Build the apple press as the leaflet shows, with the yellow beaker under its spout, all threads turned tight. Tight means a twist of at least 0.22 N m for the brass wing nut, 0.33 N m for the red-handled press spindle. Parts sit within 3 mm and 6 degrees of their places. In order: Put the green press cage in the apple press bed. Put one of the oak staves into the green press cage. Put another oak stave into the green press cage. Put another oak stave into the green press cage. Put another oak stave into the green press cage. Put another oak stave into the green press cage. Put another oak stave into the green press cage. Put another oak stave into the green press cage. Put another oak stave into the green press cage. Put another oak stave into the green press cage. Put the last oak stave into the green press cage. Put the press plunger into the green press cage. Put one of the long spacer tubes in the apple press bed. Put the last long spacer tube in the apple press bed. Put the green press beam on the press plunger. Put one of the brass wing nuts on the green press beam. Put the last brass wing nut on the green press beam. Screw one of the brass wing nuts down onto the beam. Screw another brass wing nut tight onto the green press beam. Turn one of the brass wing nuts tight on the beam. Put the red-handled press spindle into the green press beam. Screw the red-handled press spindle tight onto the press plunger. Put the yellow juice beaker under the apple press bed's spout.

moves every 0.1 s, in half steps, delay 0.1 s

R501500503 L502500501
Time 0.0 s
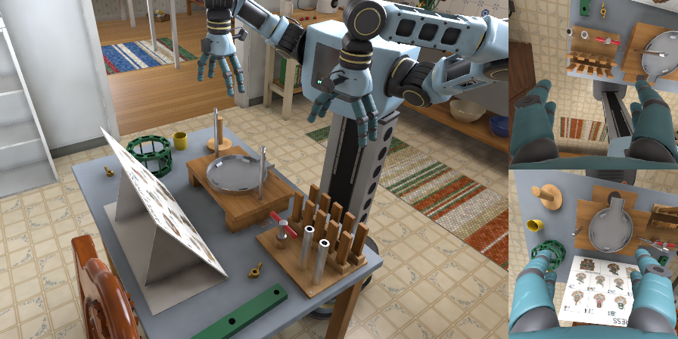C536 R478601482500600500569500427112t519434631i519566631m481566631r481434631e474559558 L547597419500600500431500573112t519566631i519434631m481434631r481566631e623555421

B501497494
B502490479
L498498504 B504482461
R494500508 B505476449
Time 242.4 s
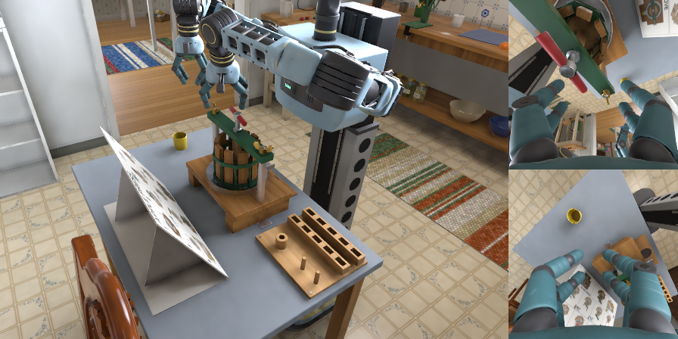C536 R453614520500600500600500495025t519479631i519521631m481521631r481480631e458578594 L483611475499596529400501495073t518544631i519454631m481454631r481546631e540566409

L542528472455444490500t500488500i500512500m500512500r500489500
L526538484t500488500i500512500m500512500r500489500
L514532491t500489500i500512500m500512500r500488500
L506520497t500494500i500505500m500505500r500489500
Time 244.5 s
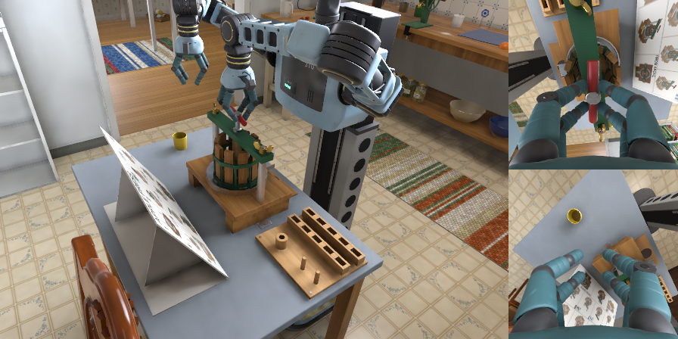C536 R452614520500600500600500495025t519479631i519521631m481521631r481480631e458578594 L490617469500600500408500460009t518512631i519487631m481487631r481513630e543557413

L503500499500542500500t500476486r500465476
L503500499500582500500m500536475
L503500499500616500500e488528489
L503500499500634500500
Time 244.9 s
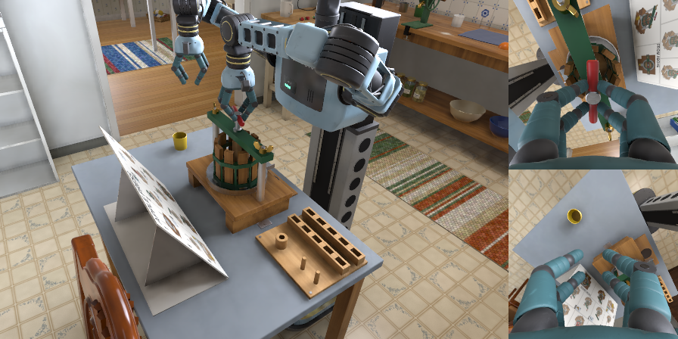C536 R452614520500600500600500495025t519479631i519521631m481521631r481480631e458578594 L490617469500600500402500482008t518511630i519487631m481488630r481512630e542558413

L503500499500640500500
L503500499500644500500
L503500499500644500500
L501500498499636502500e487530491
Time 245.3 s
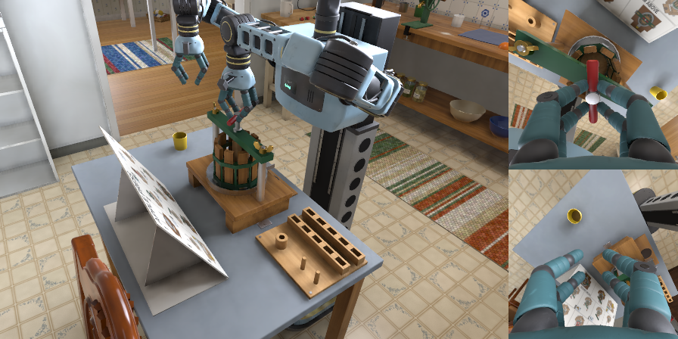C536 R452614520500600500600500495025t519479631i519521631m481521631r481480631e458578594 L491618469500600500415500553008t518511630i519487631m481488630r481512630e540563411

L501500498499602502500
hold
Lt500479488m500534477
L500500500500512500500
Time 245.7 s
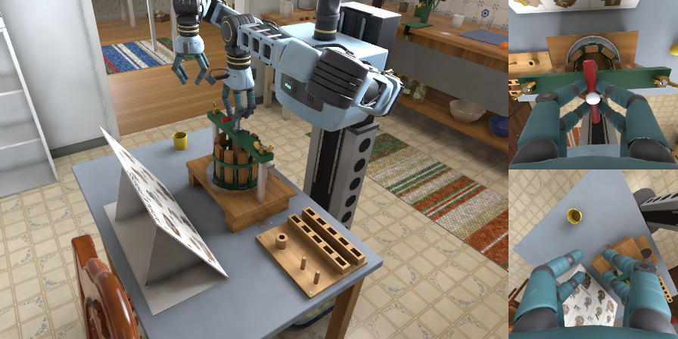C536 R453614520500600500600500495025t519479631i519521631m481521631r481480631e458578594 L491618469500600500451500587008t519510629i519486631m481490630r481514630e539567410

hold
hold
Rt500494500i500506500m500506500r500494500 Lt500484492i500531482m500526484r500471483
Rt500486500i500515500m500514500r500485500 Lt500494498i500511496m500510496r500489496
Ri500514500 Lt500501500i500499500m500499500r500501500
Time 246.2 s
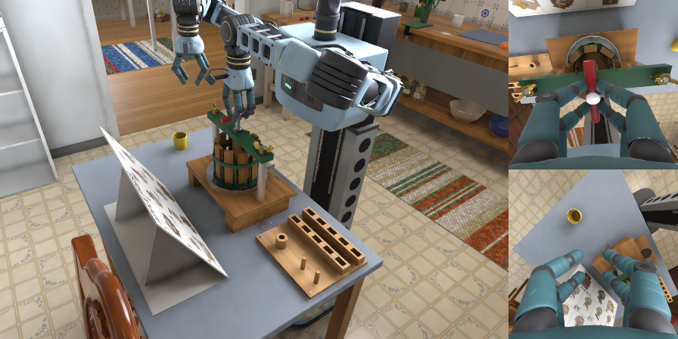C536 R452614520500600500600500495027t519478631i519521631m481522631r481479631e458578594 L491618469500600500453500589008t519510629i519485631m481490630r481514630e538567410

Lt500503500i500497500m500497500r500503500
L501500498t500505500i500496500m500495500r500505500
Lt500509501i500495499m500492500r500507500
R503498499 Lm500492500r500505500
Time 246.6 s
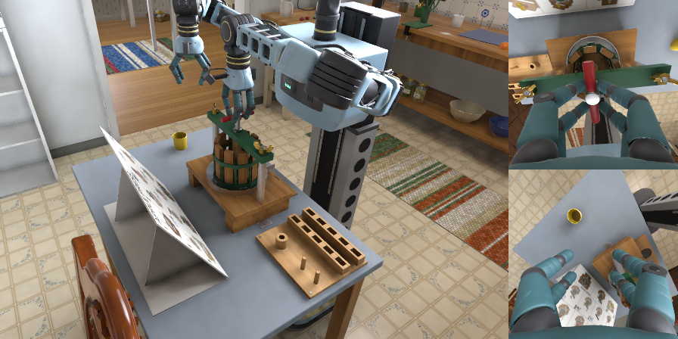C536 R452614520500600500600500495053t519465631i519534631m481534631r481466631e458578594 L490618469500600500454500589015t519513629i519482632m481486630r481517631e538567410

Li500498499m500495500r500502500
hold
Li500501500
R502504501 L503494499t500501501
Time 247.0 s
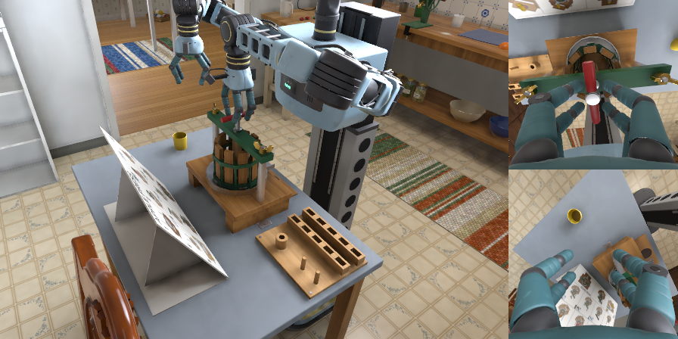C536 R452614520500600500600500495054t519465631i519535631m481535631r481465631e458578594 L490618469500600500455500589025t519520630i519479630m481479631r481521631e538567410

R492534511497504501500 L503474499m500500501
R479570523493506501500 L505452494
R464610538487510502500 L522446462
R454638548483512502500 L539456426
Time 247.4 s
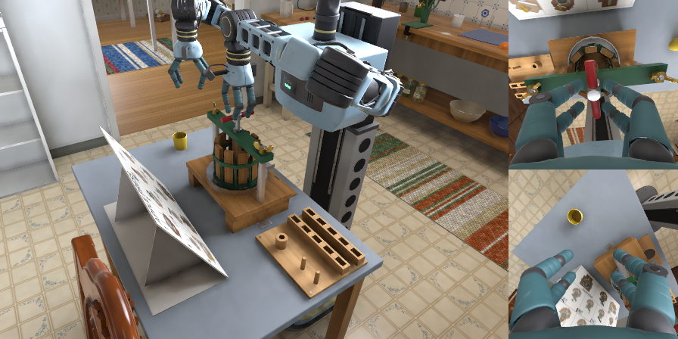C536 R450620522500600498600500493054t519465631i519535631m481535631r481465631e459580596 L491614468500600500455500589026t519521631i519479631m481479631r481521631e539566410

R452656554482512504500 L553484399
R451664555482512504500 L557508390
R450664557482512504500 L551522407e580528447
R452658556482512504500 L539524430
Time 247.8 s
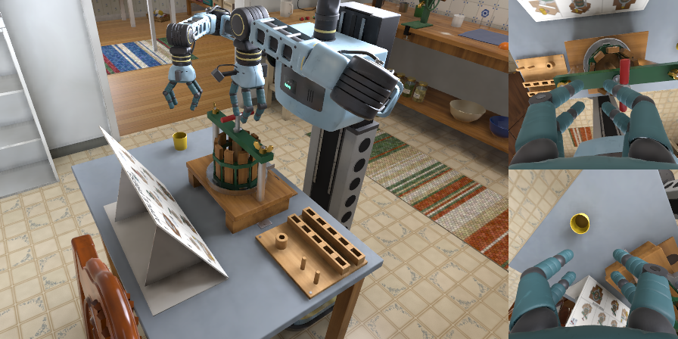C536 R442644529499599488599499487054t519465631i519535631m481535631r481465631e466592606 L498611454500600500455499589026t519521631i519479631m481479631r481521631e549568402

R458634550486512506500 L524516458
R468602540488510505500
R480564526
hold
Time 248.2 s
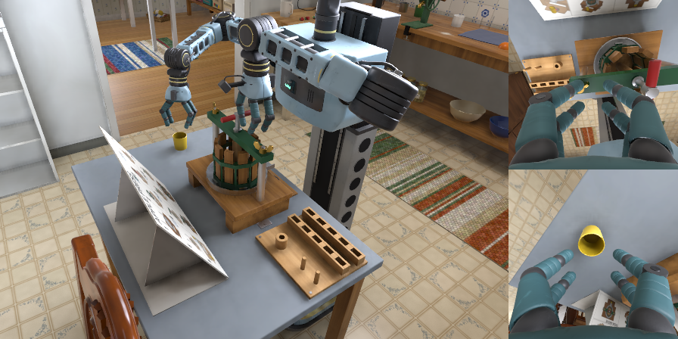C536 R436664536497598480598499482054t519465631i519535631m481535631r481465631e474598612 L501613448500600500455500589026t519521631i519479631m481479631r481521631e558571397

hold
hold
hold
hold
hold
